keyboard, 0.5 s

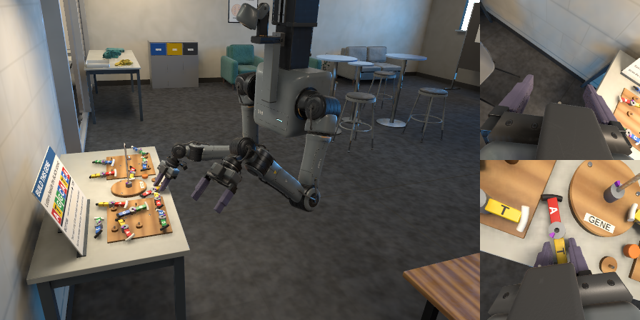R -366 835 1547, -47 86 -19, -74 -27 61, 32. L -82 566 958, -51 65 -56, -74 0 68, 94. Base. Camera 854, 1 40 92, 100 -4 0

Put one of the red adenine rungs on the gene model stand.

R> r4 x32
